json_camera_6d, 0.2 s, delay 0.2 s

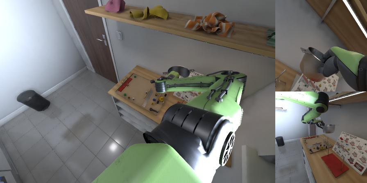R 272 -89 698, 48 21 85, 52 -85 -8, 0, tips 15 42 123, 24 54 125, 7 54 127, -10 43 56. Base. Head -41 53. Camera 838, 0 -61 -80
{"arm": {"position": [0.272, -0.089, 0.698], "rotation": [-0.711, -0.478, 0.515, 0.516, -0.853, -0.080], "gripper": 0.000, "thumb": [0.015, 0.042, 0.123], "index": [0.024, 0.054, 0.125], "middle": [0.007, 0.054, 0.127], "ring": [-0.010, 0.043, 0.056]}, "base": [0.000, 0.000, 0.000], "head": [-0.713, 0.919]}

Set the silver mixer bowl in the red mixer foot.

{"arm": {"position": [0.347, -0.024, 0.694], "rotation": [-0.626, -0.558, 0.545, 0.538, -0.815, -0.215], "gripper": 0.001, "thumb": [0.021, 0.082, 0.096], "index": [0.018, 0.033, 0.114], "middle": [0.004, 0.027, 0.108], "ring": [-0.010, 0.042, 0.056]}, "base": [0.000, 0.000, 0.001], "head": [-0.711, 0.919]}
